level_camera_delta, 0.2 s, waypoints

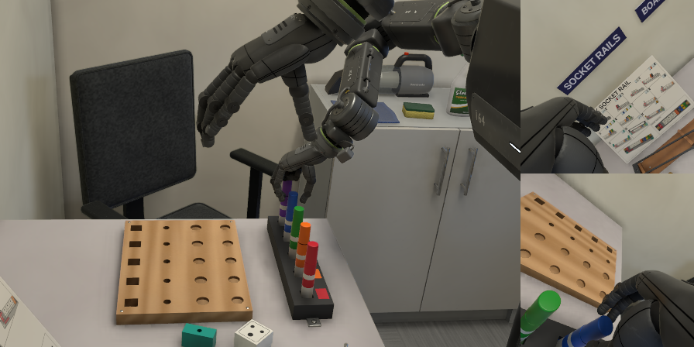R 108 590 1128, 0 100 0, -99 0 16, 28, tips 13 19 105, 20 60 105, 5 59 105, -9 35 54, -18 33 49. L 17 233 578, 0 100 0, 99 0 13, 81, tips 13 10 103, 18 -89 104, 3 -90 105, -11 -90 102, -24 -88 86. Base. Camera 720, 3 43 90, 100 -7 0

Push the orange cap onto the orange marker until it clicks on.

R501500499500495500499t500500500i500500500m501501500r500499501l500500500 L500500500500500500500 B500500500
